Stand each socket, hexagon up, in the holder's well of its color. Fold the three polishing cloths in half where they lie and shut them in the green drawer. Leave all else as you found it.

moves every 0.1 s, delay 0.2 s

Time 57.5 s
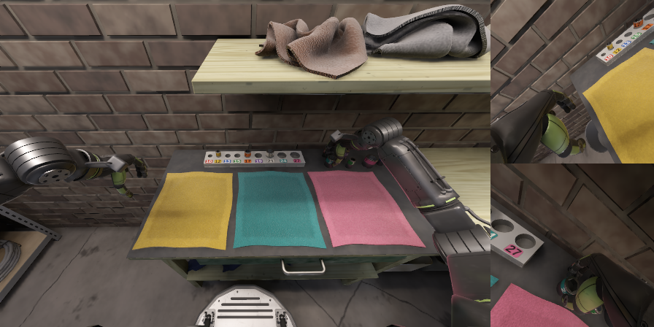C545 R586610365500600500499500600030t515524625i524569625m507569625r490540566l478539559e615588274 L419597323500600500501500400060t515491624i524416625m506416625r490460566l478461560e368553240 E500545

Rt501514496i499491498m500492498r500500497l501500497
Rt501516495i499491498m500491497
Rt501516496i499490498r500500497
Ri499491498r500500497l501501497
hold
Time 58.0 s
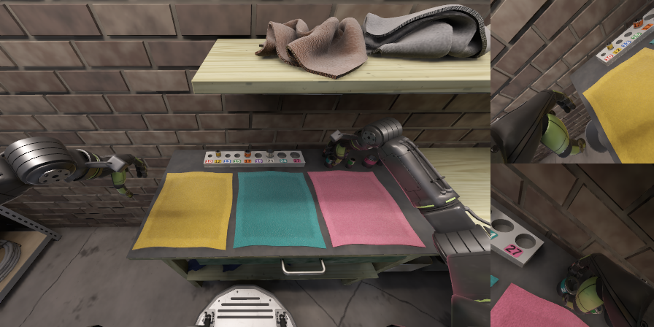C545 R586610364500600500499500600028t515526624i524568625m506569625r490540563l479539557e614588274 L419597323500600500501500400060t515491624i524416625m506416625r490460566l478461560e368553240 E500545

Rt502517496r500500497
Rr500501497l500500498
hold
R500495500
R499487499r499501498l500501498
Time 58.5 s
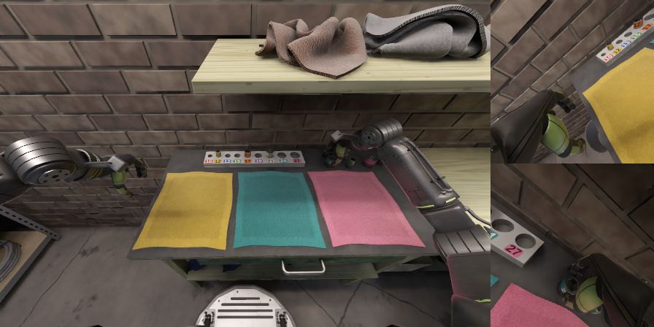C545 R586610365500600500499500600027t515526624i524568625m507568625r490540559l479540554e615588274 L419597323500600500501500400060t515491624i524416625m506416625r490460566l478461560e368553240 E500545

R498481499
R496479500e500490507
R490483501r500502499l500501499
R482490502
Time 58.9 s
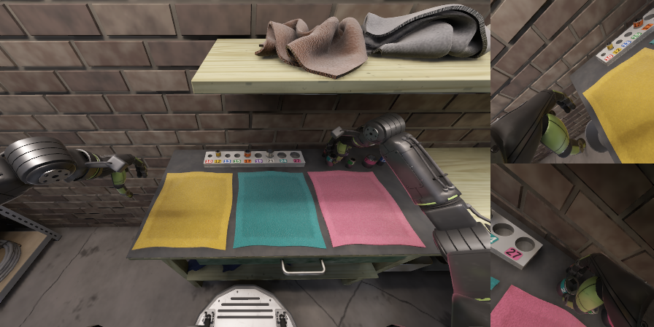C545 R585606364500600500499500600027t515526624i524568625m507568625r490541557l479541552e614586275 L419597323500600500501500400060t515491624i524416625m506416625r490460566l478461560e368553240 E500545

R475496503
R473497504
R471496504
R470497504
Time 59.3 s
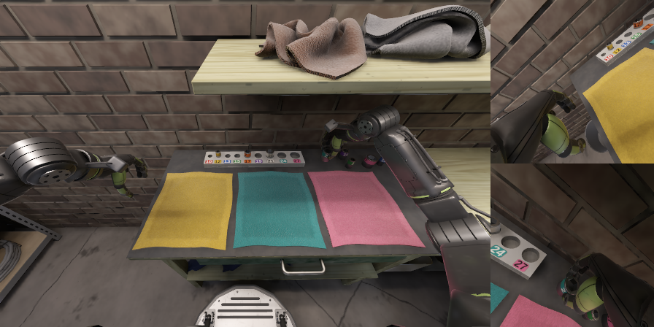C545 R576602366500600500499500600027t515526624i524568625m507568625r490543556l478542551e610586281 L419597323500600500501500400060t515491624i524416625m506416625r490460566l478461560e368553240 E500545

R470498504
R470498505
R471499505
R472499505
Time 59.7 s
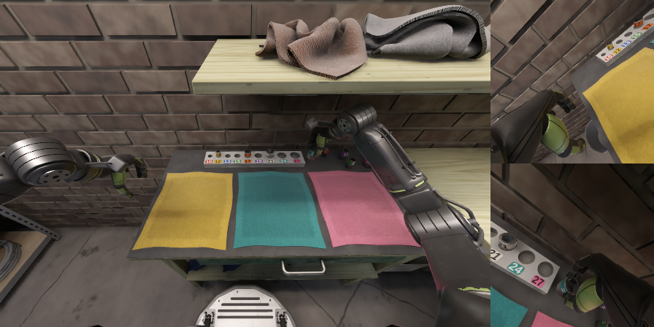C545 R563601368500600500499500600027t515526624i524568625m507568625r490543556l478542551e602587288 L419597323500600500501500400060t515491624i524416625m506416625r490460566l478461560e368553240 E500545

R473499505
R475499504
R477499503500500500500
R479500503
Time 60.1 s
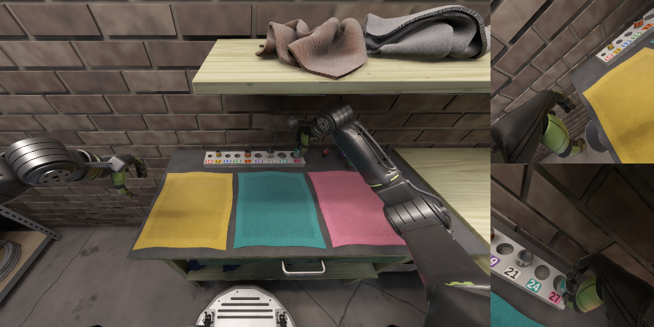C545 R552602370500600500499500600027t515526624i524568625m507568625r490543556l478542551e596587292 L419597323500600500501500400060t515491624i524416625m506416625r490460566l478461560e368553240 E500545

R480502503
R482502503
R487501502
R494500501
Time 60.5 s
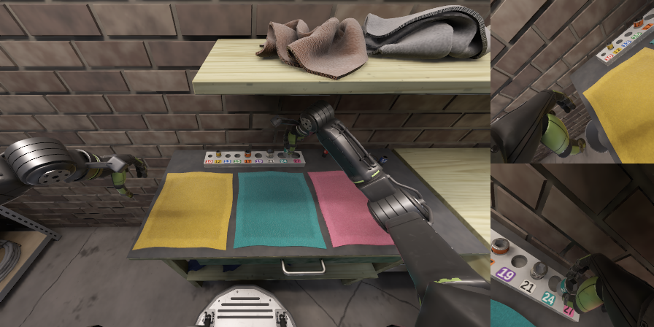C545 R542603372500600500499500600027t515526624i524568625m507568625r490543556l478542551e589587296 L419597323500600500501500400060t515491624i524416625m506416625r490460566l478461560e369553240 E500545

hold
hold
hold
hold
hold
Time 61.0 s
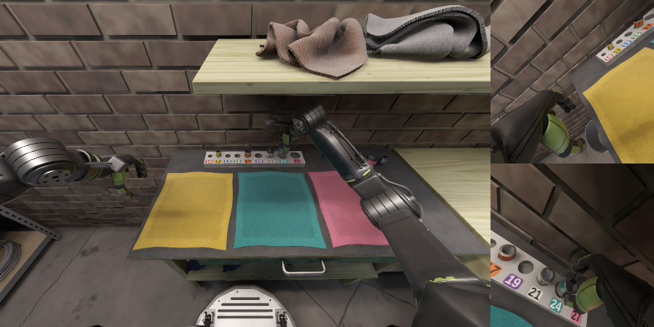C545 R539604373500600500499500600027t515526624i524568625m507568625r490543556l478542551e587588297 L419597323500600500501500400060t515491624i524416625m506416625r490460566l478461560e369553240 E500545

R502498499
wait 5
R501498498
R501499498
R501500499
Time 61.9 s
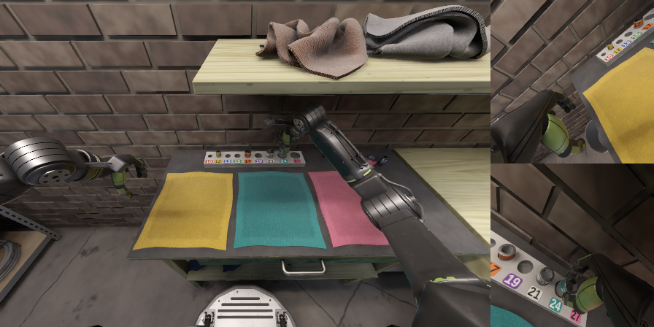C545 R539604373500600500499500600027t515526624i524568625m507568625r490543556l478542551e587588297 L419597323500600500501500400060t515491624i524416625m506416625r490460566l478461560e369553240 E500545

R501501499
R500503499
R501504499
R501506499
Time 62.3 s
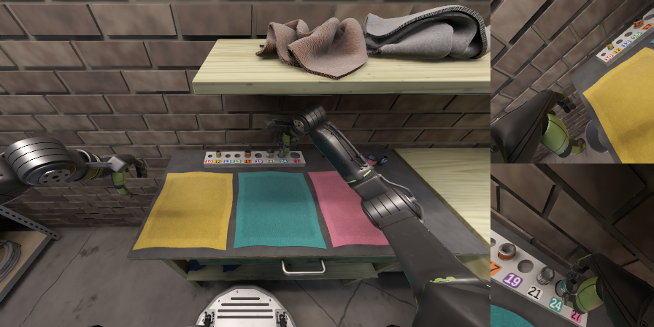C545 R539604372500600500499500600027t515526624i524568625m507568625r490543556l478542551e587588296 L419597323500600500501500400060t515491624i524416625m506416625r490460566l478461560e369553240 E500545

R501498499
hold
hold
hold
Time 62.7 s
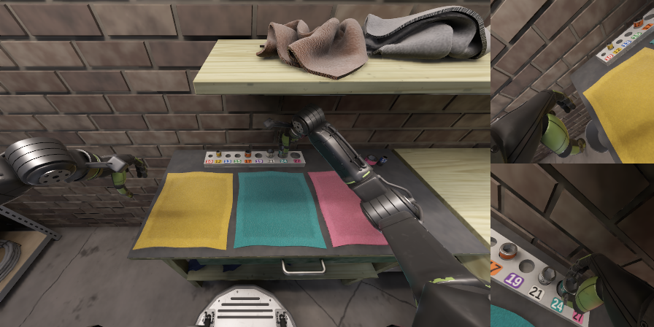C545 R539604373500600500499500600027t516526624i524568625m507568624r490543556l478542551e587588297 L419597323500600500501500400060t515491624i524416625m506416625r490460566l478461560e369553240 E500545

R501498499
hold
hold
R500498499
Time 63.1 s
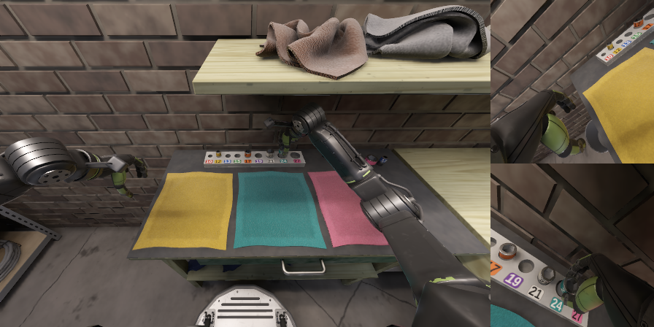C545 R539604373500600500499500600027t516526624i524568625m507568624r490543556l478542551e587588297 L419597323500600500501500400060t515491624i524416625m506416625r490460566l478461560e369553240 E500545

hold
R499498499
R498499499
R499500499
R501501499
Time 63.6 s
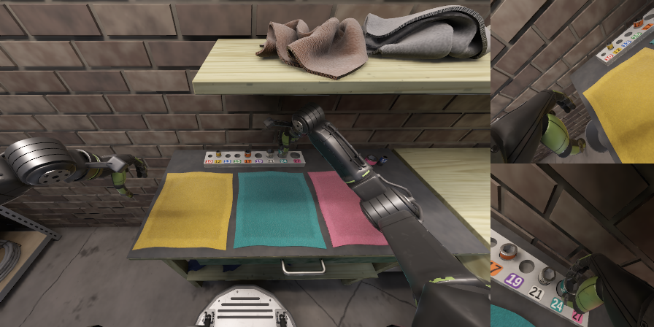C545 R538604372500600500499500600027t516526624i524568625m507568625r490543556l478542551e586588297 L419597323500600500501500400060t515491624i524416625m506416625r490460566l478461560e369553240 E500545

R502502499
R502502499
R502503499
R502504499
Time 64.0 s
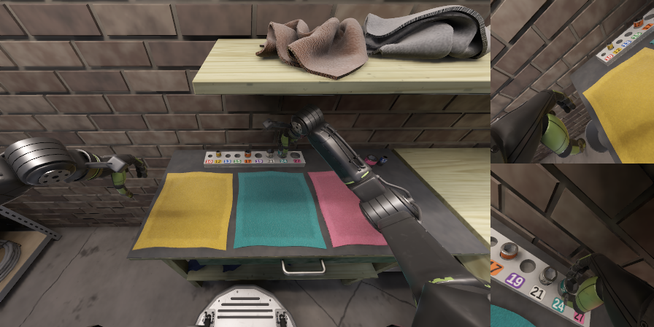C545 R538606372500600500499500600027t516526624i524568625m507568625r490543556l478542551e586589296 L419597323500600500501500400060t515491624i524416625m506416625r490460566l478461560e369553240 E500545

R502504499
R502504499
R502504499
R501503499
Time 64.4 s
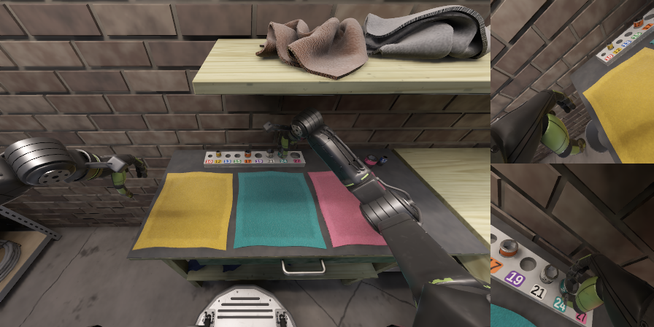C545 R539608372500600500499500600027t516526624i524568625m507568625r490543556l478542551e587590296 L419597323500600500501500400060t515491624i524416625m506416625r490460566l478461560e369553240 E500545

R501498499
hold
hold
hold
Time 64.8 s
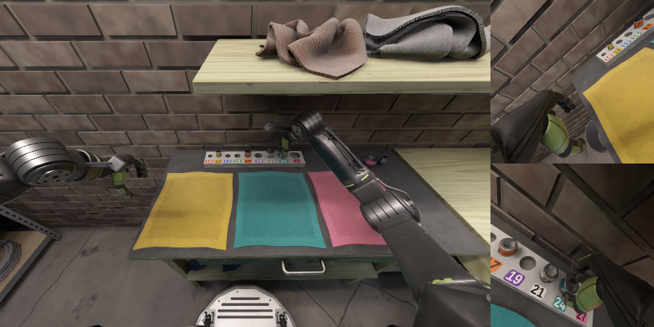C545 R539608373500600500499500600027t515526624i524568625m507568625r490543556l478542551e587590295 L419597323500600500501500400060t515491624i524416625m506416625r490460566l478461560e369553240 E500545

hold
hold
R501500499t501515496i498492498m499494498
Rt500507498i499496499m500497499
R500499499t500499500i500501500m500501500
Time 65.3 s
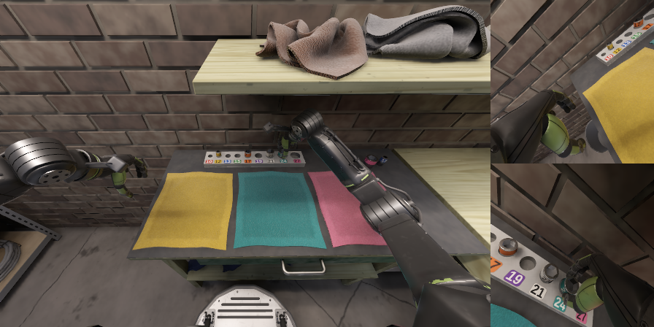C545 R539608372500600500499500600027t515526624i524568625m507568625r490543556l478542551e587590295 L419597323500600500501500400060t515491624i524416625m506416625r490460566l478461560e369553240 E500545

Rt500497500i500503500m501503500
Rt500496500i500504500m500504500
Rt500493500i500507500m500507500r500499502l500499501
Ri500505500r500498506l501498505
